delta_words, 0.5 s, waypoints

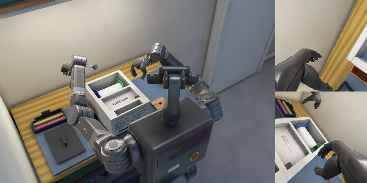R -5 964 1163, -1 100 3, -83 -2 55, 32, tips 15 23 124, 24 71 126, 7 70 126, -10 40 66, -22 39 60. L -402 999 1179, -38 91 -12, 30 0 -96, 93, tips 15 7 124, 22 -101 125, 4 -101 125, -12 -101 122, -28 -100 104. Base. Camera 1222, -1 68 73, 100 1 0

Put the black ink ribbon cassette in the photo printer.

R right 0 open 1t500500500i500500500m500500500r500500500l500500500 L right 0 tipaway 0 open 3t500505499i502496499m503495501r502562445l506563460 B500500500
